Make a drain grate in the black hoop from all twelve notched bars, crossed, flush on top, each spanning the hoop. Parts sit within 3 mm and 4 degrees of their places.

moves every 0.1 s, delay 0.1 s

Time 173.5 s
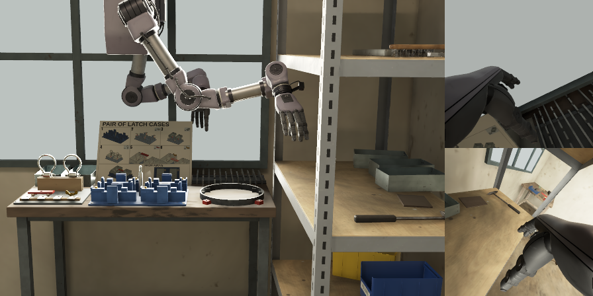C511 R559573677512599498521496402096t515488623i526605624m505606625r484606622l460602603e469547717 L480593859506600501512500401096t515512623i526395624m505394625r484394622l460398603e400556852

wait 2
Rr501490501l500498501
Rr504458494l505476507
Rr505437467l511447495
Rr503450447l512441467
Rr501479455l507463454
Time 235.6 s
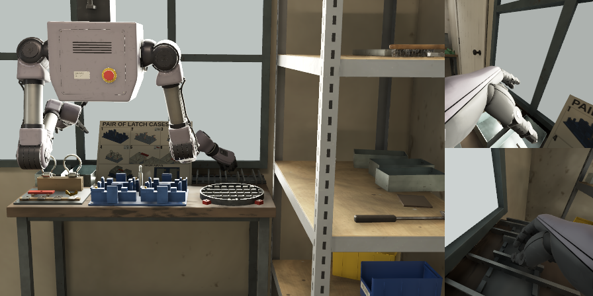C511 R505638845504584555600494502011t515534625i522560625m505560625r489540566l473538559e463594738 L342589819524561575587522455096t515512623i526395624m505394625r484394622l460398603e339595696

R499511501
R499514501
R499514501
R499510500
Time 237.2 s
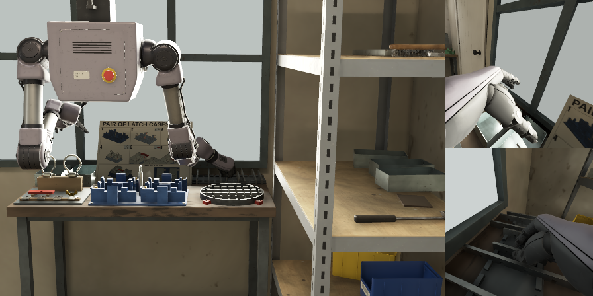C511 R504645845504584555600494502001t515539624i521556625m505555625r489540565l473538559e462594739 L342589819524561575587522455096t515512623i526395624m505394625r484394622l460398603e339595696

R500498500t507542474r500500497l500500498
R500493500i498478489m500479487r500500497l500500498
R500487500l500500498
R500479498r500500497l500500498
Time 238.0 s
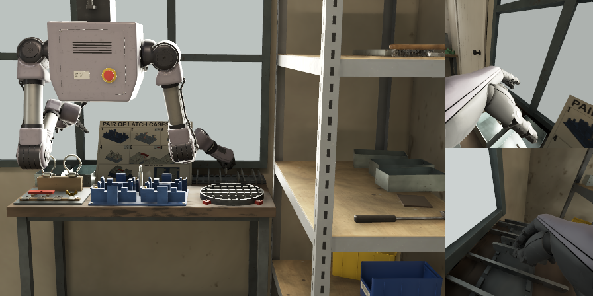C511 R503634839504584555600494502000t514541624i521556625m505555625r488541558l473538553e462595734 L342589820524561576587522455096t515512623i526395624m505394625r484394622l460398603e339595696

R486500449t508541475r500501499l500501498
R486501448
R486501448
R486502447i498477488r500501499l500501500
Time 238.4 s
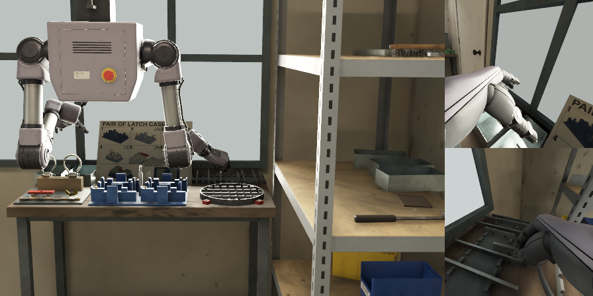C511 R497634818504584555600494502000t514541624i521556625m505555625r488542557l472539551e460597713 L342589820524561575587522455096t515512623i526395624m505394625r484394622l460398603e339595696

R486501449
R486501448
R486501450
R487502453
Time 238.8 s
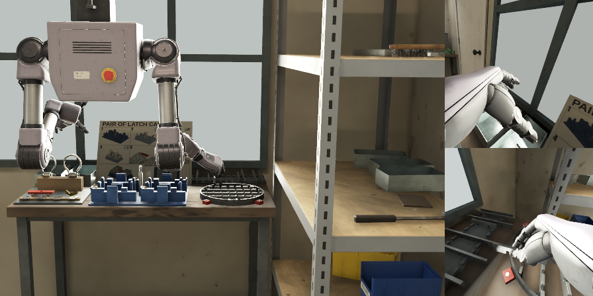C511 R490635796504584555600494502000t514541624i521556625m505555625r488543556l472540551e455593691 L342589819524561575587522455096t515512623i526395624m505394625r484394622l460398603e339595696

R489503458
R491505465
R493506474
R496507485
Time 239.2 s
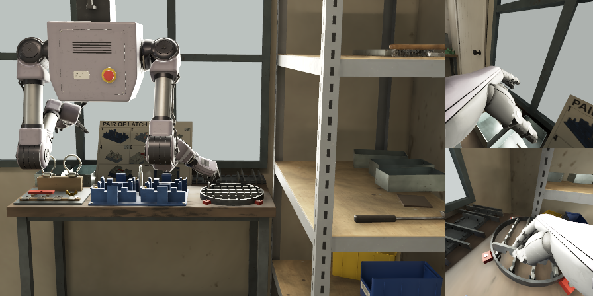C511 R486636779504584555600494502000t514541624i521556625m505555625r488543556l472540551e449585674 L342589819524561575587522455096t515512623i526395624m505394625r484394622l460398603e339595696

R498507493
hold
R500501500
Rt509541474m500478486
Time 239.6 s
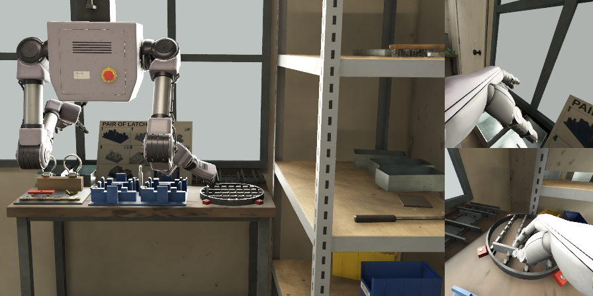C511 R485638776504584555600494502000t514541624i521556625m505555625r488543556l472540551e448583670 L342589819524561575587522455096t515512623i526395624m505394625r484394622l460398603e339595696

hold
hold
R500501500500500498500
R499503500501501497500
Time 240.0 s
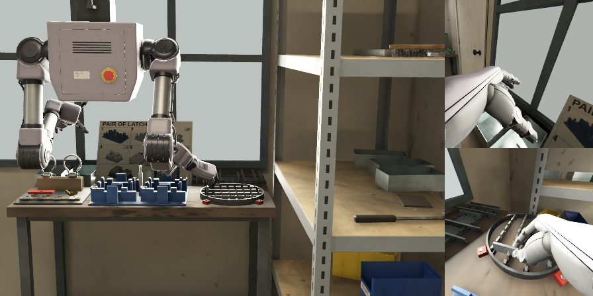C511 R485638776504584555600494502000t514541624i521556625m505555625r488543556l472540551e448583670 L342589819524561575587522455096t515512623i526395624m505394625r484394622l460398603e339595696

R498504500502501497500
R498504500501501497500
R499505500
R499505500
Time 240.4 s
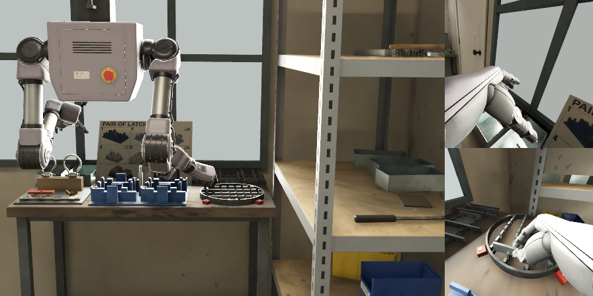C511 R484640776509583556599489500000t514541624i521556625m505555625r488543556l472540551e447584671 L342589819524561575587522455096t515512623i526395624m505394625r484394622l460398603e339595696

R498505500
R497504500
R497504500
R498504500
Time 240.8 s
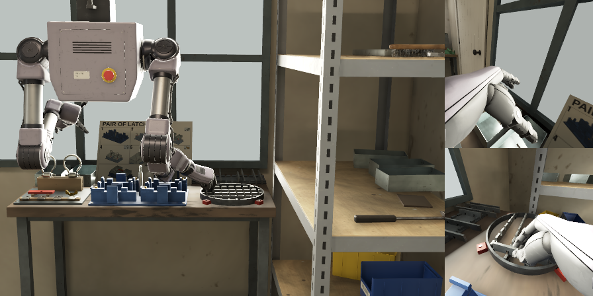C511 R483642776509583556599489500000t514541624i521556625m505555625r488543556l472540551e446584672 L342589819524561575587522455096t515512623i526395624m505394625r484394622l460398603e339595696

R499505499
R500507499
R500508500
R500508500t509540475
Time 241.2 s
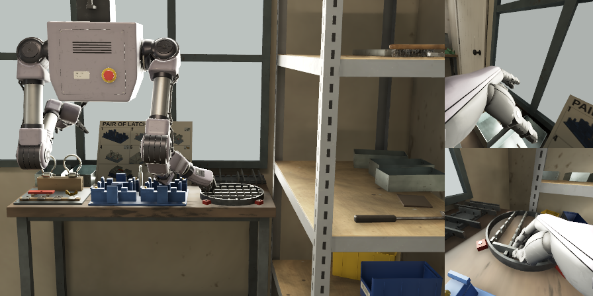C511 R483645776509583556599489500000t514541624i521556625m505555625r488543556l472540551e446584672 L342589819524561575587522455096t515512623i526395624m505394625r484394622l460398603e339595696

R500505500
R500503500
hold
hold
Rt506532484i499482492m500483491
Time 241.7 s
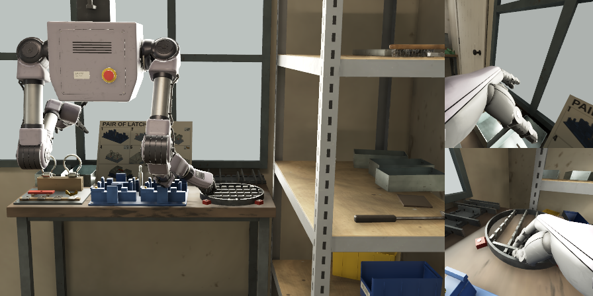C511 R483647776509583556599489500000t515541624i521556625m505555625r488543556l472540551e446585673 L342589819524561575587522455096t515512623i526395624m505394625r484394622l460398603e339595696

Rt502512496i499494498m500494497
Rt500499500i500501500m500501500
hold
Rt500499500
Ri500500499m500500499
Rt500496500i500502499m500502499
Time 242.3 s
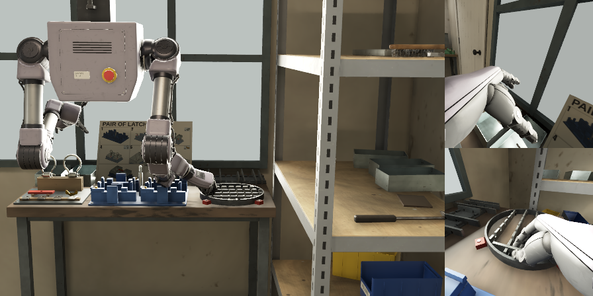C511 R483647776509583556599489501003t515540624i521558626m505557626r488543556l472540551e446585673 L342589819524561575587522455096t515512623i526395624m505394625r484394622l460398603e339595696

Rt500495500i500503500m500503500
Rt500494500m500502500
Rt499493500i500501500
Rt499493501i500499500m500499500
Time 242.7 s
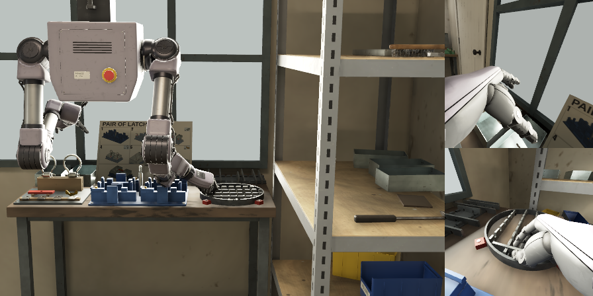C511 R483647776509583556599489501006t516540623i522561625m505560625r488543556l472540551e446585673 L342589819524561575587522455096t515512623i526395624m505394625r484394622l460398603e339595696

R498500500t499492501
R497498500
R497491500t499492502
R499484502
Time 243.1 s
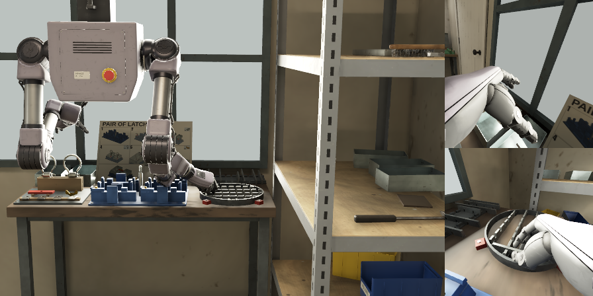C511 R483646776509583556599489501008t516537623i522560625m505559625r488543556l472540551e446585673 L342589819524561575587522455096t515512623i526395624m505394625r484394622l460398603e339595696

R509479512t499494501
R520476523t500499500r500499502l500499501
R529482534t500503500m500501500r500499505l500499504
R533491539500500501500r500499505l501498505
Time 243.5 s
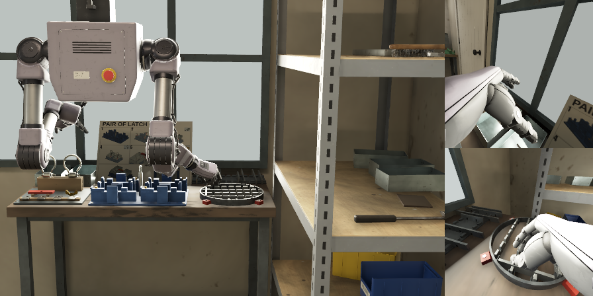C511 R488637782509583556599489501014t515531624i522560625m505559625r488542557l472540552e449586675 L342589819524561575587522455096t515512623i526395624m505394625r484394622l460398603e339595696

R535497541r500499506l500498506
R535498542r500499505
R534499541499500500500r500499504l500500503
R535499541499500501500
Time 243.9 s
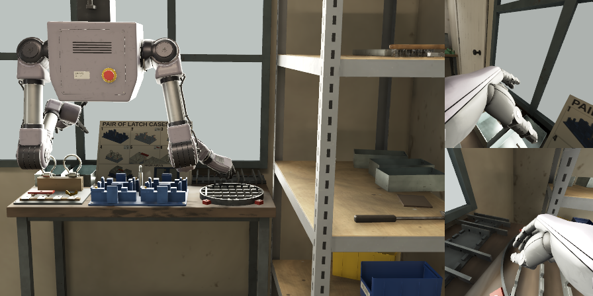C511 R503636800507583556600490501011t515534625i522560625m505560625r489541564l473538558e466591689 L342589819524561575587522455096t515512623i526395624m505394625r484394622l460398603e339595696

R535499541l500500501
R535499541r500500501
R535500542500500500500
R535499541499500501500
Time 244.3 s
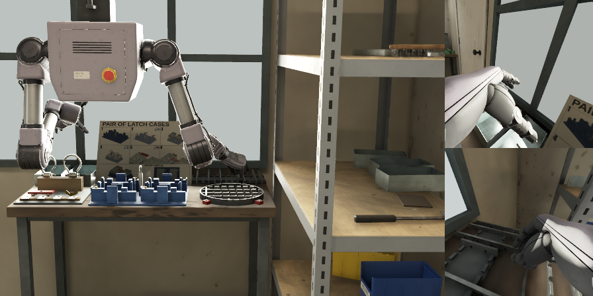C511 R518636817506583555600492501011t515534625i522560625m505560625r489540566l473538560e478592707 L342589819524561575587522455096t515512623i526395624m505394625r484394622l460398603e339595696

R535499541
R533500540
R532502539500499500500
R530503537
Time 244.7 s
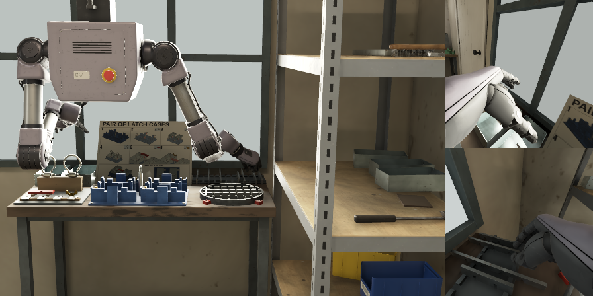C511 R533636834505584555600493502011t515534625i522560625m505560625r489540566l473538560e484590726 L342589819523561575587522455096t515512623i526395624m505394625r484394622l460398603e339595696

R525506529500500500500
R517510521
R509512512
R502511505
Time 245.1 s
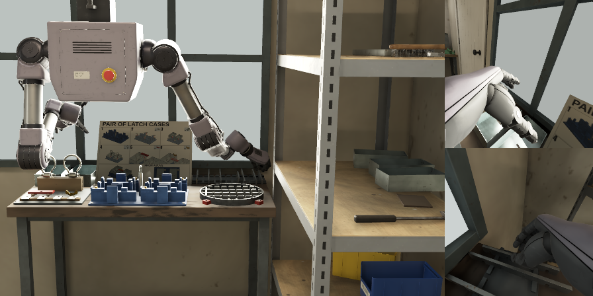C511 R543638845505584555600493502011t515534625i522560625m505560625r489540566l473538560e485586743 L342589819523561576587522455096t515512623i526395624m505394625r484394622l460398603e339595696

R499507501500500500500
hold
R500500500
hold
R500501499
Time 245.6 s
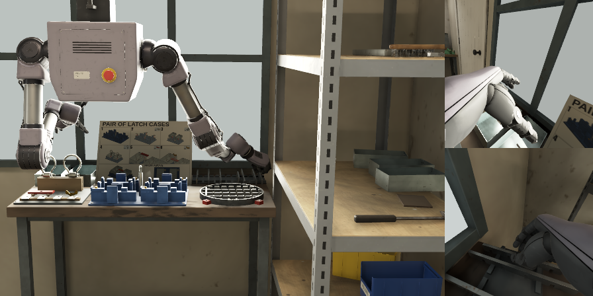C511 R543641846504584555600493502011t515534625i522560625m505560625r489540566l473538560e484585746 L342589819524561575587522455096t515512623i526395624m505394625r484394622l460398603e339595696

R500506499
R500511499
R500512499
R500509500
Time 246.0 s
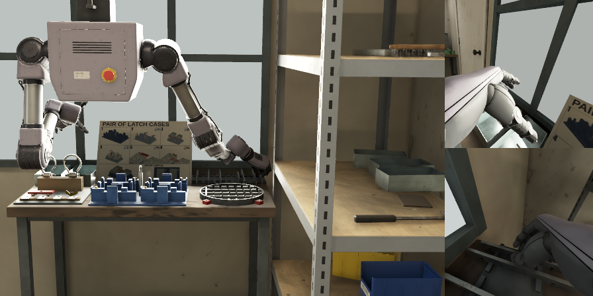C511 R543644846504584555600493502011t515534625i522560625m505560625r489540566l473538560e484585747 L342589819524561575587522455096t515512623i526395624m505394625r484394622l460398603e339595696

R500505500
Rt500499500
hold
Rt500503500i500497500m500497500
Rt500504500i500495500m500495500
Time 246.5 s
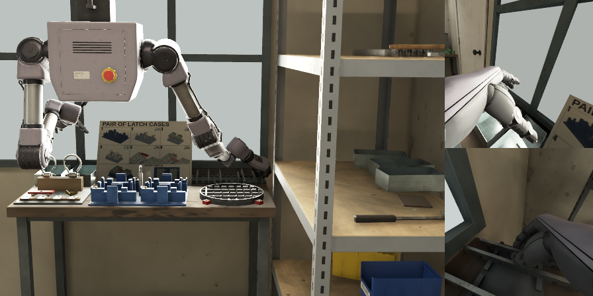C511 R543645846504584555600493502009t515536624i522560625m505560625r489540566l473538560e483585748 L342589819524561575587522455096t515512623i526395624m505394625r484394622l460398603e339595696

Rt500504500i500495500
Rt500499500i499495500m500495500
Rt501508497i500495498m500496498r500500499
Rt503526489i499488495m500490494r500500497l500500498
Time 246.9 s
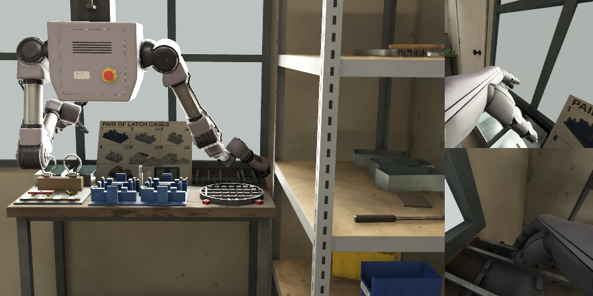C511 R543645846505584555600493502004t515537625i521555626m505555626r489540566l473538560e483585748 L342589819524561575587522455096t515512623i526395624m505394625r484394622l460398603e339595696

Rt506540477i499482490m500484489
Rt506541474i498479489m500482488r500500497l500500497
Rt507540475i498477488m500481488r500500497
Rt507539476m500480488r500500497l500500498
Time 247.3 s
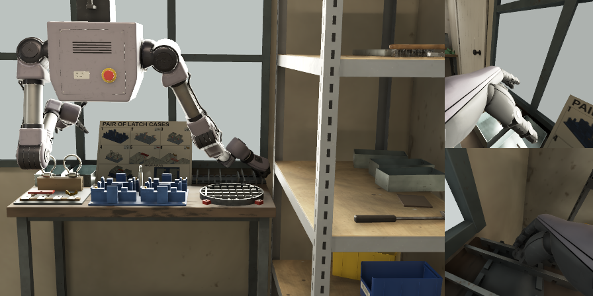C511 R543646846505584555600493502000t515541623i521556625m505555625r489540563l473538557e483585748 L342589819524561575587522455096t515512623i526395624m505394625r484394622l460398603e339595696

Rr500500497l500500498
R500499500r500501497l500500498
R500496500
R500490500r500501498l500501498
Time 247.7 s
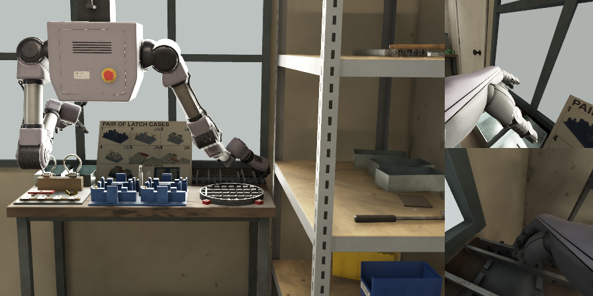C511 R543646846505584555600493502000t515541623i521556625m505555625r488541559l473538554e483585748 L342589819524561575587522455096t515512623i526395624m505394625r484394622l460398603e339595696

R500482499
R499475498r500501498l500501498
R492474488
R482482474
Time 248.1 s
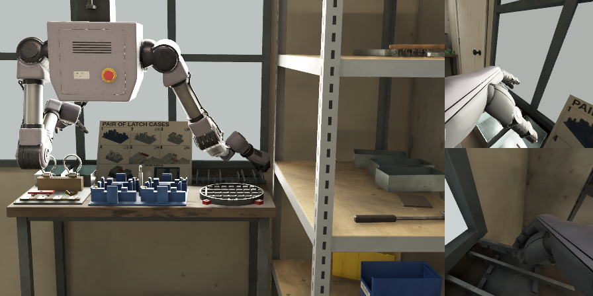C511 R543637845505584555600493502000t515541623i521555625m505555625r488542556l473539552e485586744 L342589819524561575587522455096t515512623i526395624m505394625r484394622l460398603e339595696

R473492462r500501499l500501499
R469499456
R469501456
R468501455
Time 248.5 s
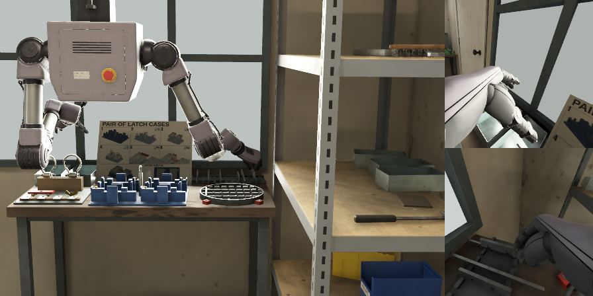C511 R531634829505584555600493502000t515541623i521555625m505555625r488543555l472540551e486589725 L342589819524561575587522455096t515512623i526395624m505394625r484394622l460398603e339595696

R468501455
R468501454
R469501455
R468501455
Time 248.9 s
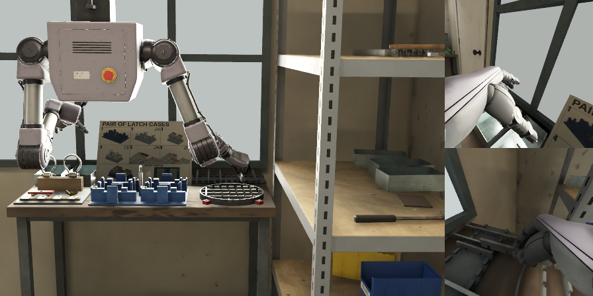C511 R517634810505584555600493502000t515541623i521555625m505555625r488543555l472540551e483590704 L342589819524561575587522455096t515512623i526395624m505394625r484394622l460398603e339595696

R468502455
R467502454
R469502456500500501500
R471502459
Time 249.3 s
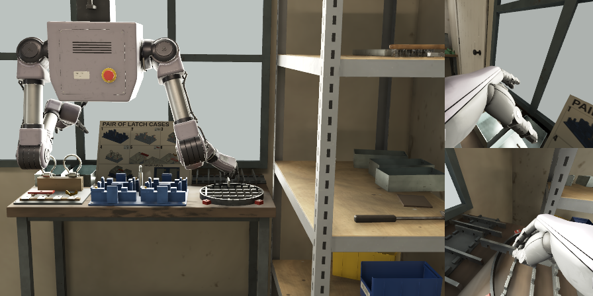C511 R503635791505584555600493502000t515541623i521555625m505555625r488543555l472540551e473588686 L342589819524561575587522455096t515512623i526395624m505394625r484394622l460398603e339595696

R476503466
R481505473
R487506482
R493507491
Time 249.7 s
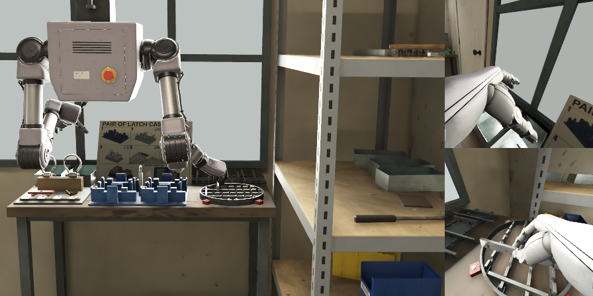C511 R494636778504584555600494502000t515541623i521555625m505555625r488543555l472540551e461583672 L342589819523561575587522455096t515512623i526395624m505394625r484394622l460398603e339595696

R497506496
hold
hold
hold
hold
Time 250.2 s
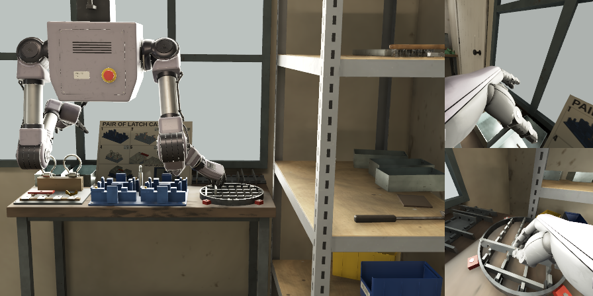C511 R492638776504584555600494502000t515541623i521555625m505555625r488543555l472540551e459582670 L342589819524561575587522455096t515512623i526395624m505394625r484394622l460398603e339595696

R500501500499500498500
R499502501499501497500
R498503501500501496500
R497503501500501497500
R498504500500501498500
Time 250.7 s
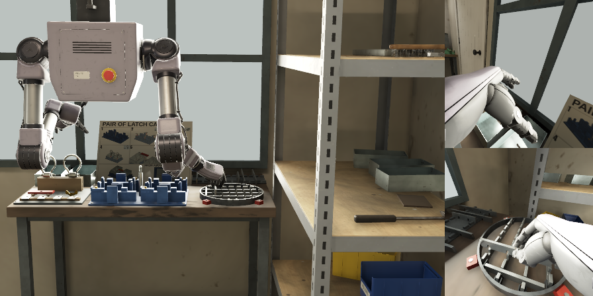C511 R492639776508584554600490501000t515541623i521555625m505555625r488543555l472540551e457583671 L342589819523561575587522455096t515512623i526395624m505394625r484394622l460398603e339595696

R499506500
R498506500
R496504499
R496503499
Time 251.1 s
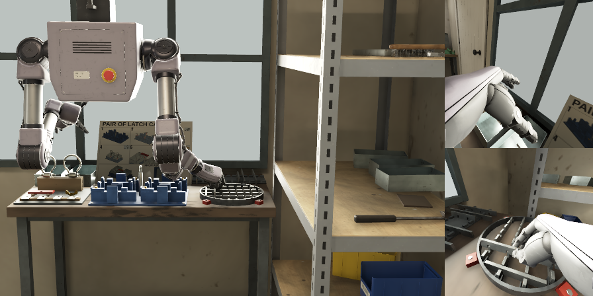C511 R491642776510584554599488500000t515541623i521555625m505555625r488543555l472540551e455584672 L342589819524561575587522455096t515512623i526395624m505394625r484394622l460398603e339595696

R498503500
R499505500
R500507500
R500508500
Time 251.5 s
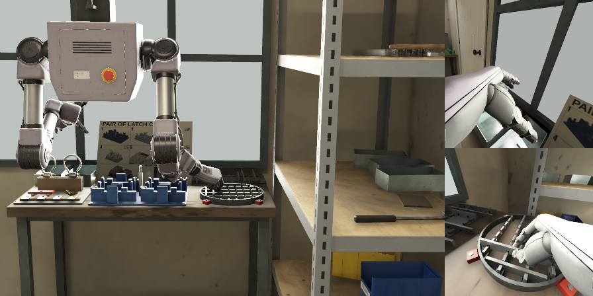C511 R490643776510584554599488500000t515541623i521555625m505555625r488543555l472540551e453584673 L342589819524561575587522455096t515512623i526395624m505394625r484394622l460398603e339595696

R500507500
R500505500
R500503500
hold
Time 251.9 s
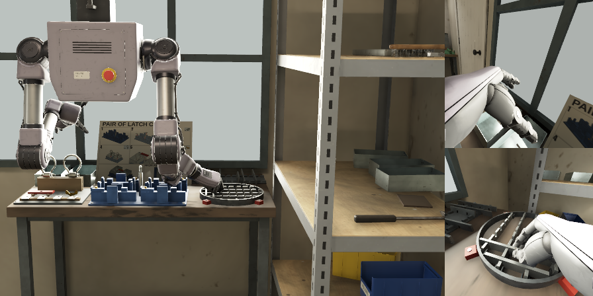C511 R490647776510584554599488500000t515541623i521555625m505555625r488543555l472540551e454585673 L342589819524561575587522455096t515512623i526395624m505394625r484394622l460398603e339595696

hold
Rt508538477i498476488
hold
R500500500t506530484i498481491m500484491
Rt501511496i499494497m500494497
Rt499500500i500501500m500501500
Rt499500500
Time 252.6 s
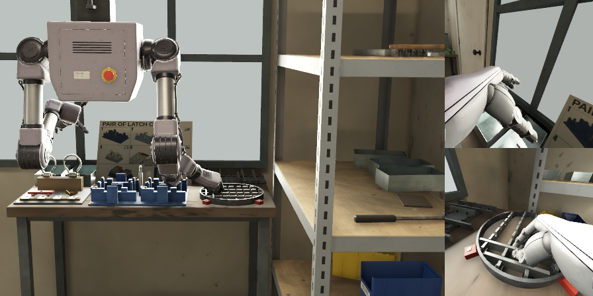C511 R490647776510584554599488500000t515540623i521556625m505555625r488543555l472540551e454585674 L342589819524561575587522455096t515512623i526395624m505394625r484394622l460398603e339595696

Rt500500499
Rt500500499i500501500m500500499
Rt500498500i500503500m500503500
Rt500498500m500503500
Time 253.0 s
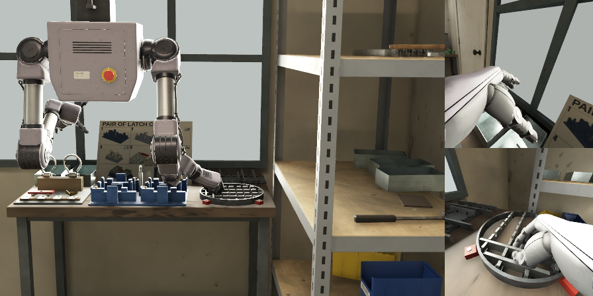C511 R490647776510584554599488500005t515538623i521558626m505557625r488543555l472540551e454585674 L342589819524561575587522455096t515512623i526395624m505394625r484394622l460398603e339595696

Rt500497500
R500499500i500500499m500499500
R500496500i500499500m500499500
R500490500
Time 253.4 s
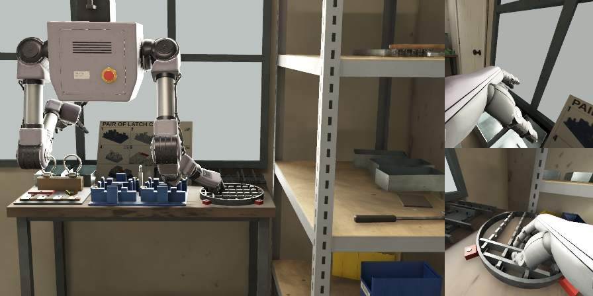C511 R490647776510584554599488500009t515536623i522560625m505559625r488543555l472540551e454585674 L342589819524561575587522455096t515512623i526395624m505394625r484394622l460398603e339595696

R501483503r500499503l500499502
R509478514t500499501m500501500r500499505l500499504
R518476527r500499505l501498505
R525482539500499501500r500499505l500499505
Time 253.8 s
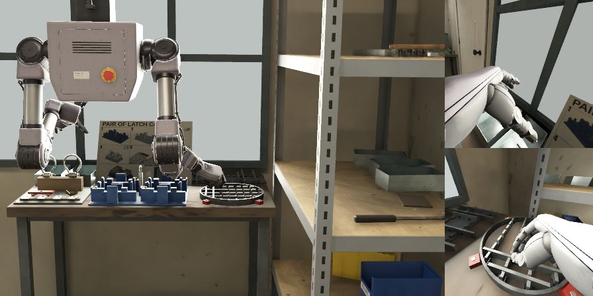C511 R493639780510584554599489500010t515534624i522559626m505559625r488542559l473539554e455585674 L342589819524561575587522455096t515512623i526395624m505394625r484394622l460398603e339595696

R528492544i500501500r500499505l500499504
R530497546500500501500r500499504l500500503
R530499546r500499503
R531499547500500501500
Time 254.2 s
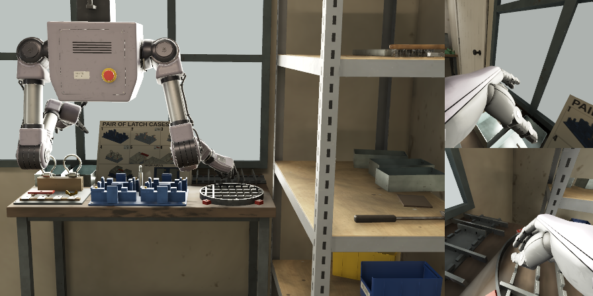C511 R505636798508584554600490501011t515534624i522560626m505560625r489541565l473538559e468590688 L342589819524561575587522455096t515512623i526395624m505394625r484394622l460398603e339595696

R531499546
R531499546500500501500
R530500546
R529500546
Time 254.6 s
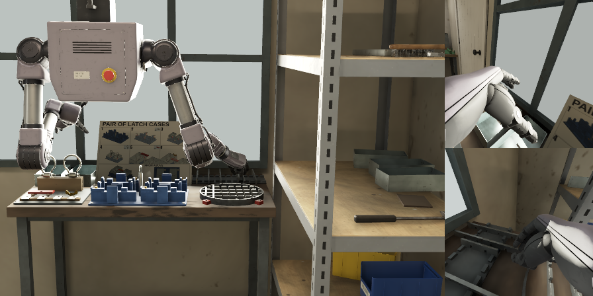C511 R518636818506584554600492501011t515534624i522560626m505560625r489540566l473538559e478592708 L342589819524561575587522455096t515512623i526395624m505394625r484394622l460398603e339595695

R529500545500500501500
R528501544
R527502541
R521506533500499500500
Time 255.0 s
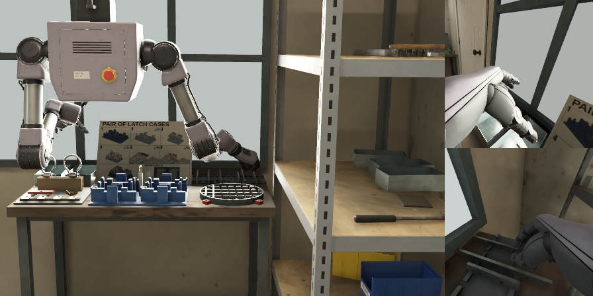C511 R531636837505584554600493501011t515534624i522560626m505560625r489540566l473538559e482590729 L342589819523561576587522455096t515512623i526395624m505394625r484394622l460398603e339595696

R515510525
R508512514
R502511505
hold
